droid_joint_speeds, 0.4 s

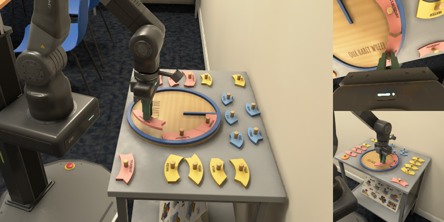R joints -8 23 110 0 47 0, 420 -17 70, 0 0 -100, 12 -99 0, 12. Torso joints 361. Camera 747 -783 681, -27 77 -59, 94 34 2

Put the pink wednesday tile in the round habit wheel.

[0.01, 0.09, 0.05, -0.01, -0.14, 0.03, 0.92, 0.000]
